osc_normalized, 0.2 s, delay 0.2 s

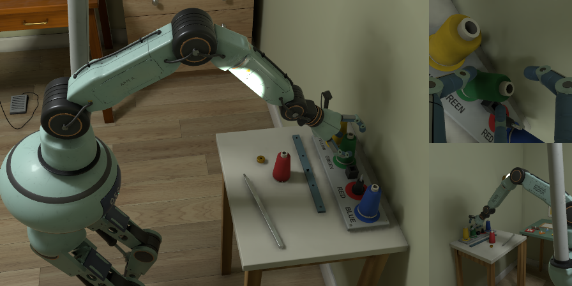R 697 256 110, 71 27 -65, 62 -69 38, 74, tips 0 -45 147, 39 22 147, -39 23 147. Base. Camera 537 -908 1198, -14 69 -71, 98 21 0

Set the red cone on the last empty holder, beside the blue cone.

[-0.264, -0.133, 0.031, 0.003, -0.007, -0.034, -0.05, 0.000, 0.000, 0.000, 0.000, 0.000, 0.000, 0.000, 0.000, 0.000, 0.000, 0.000, 0.000]
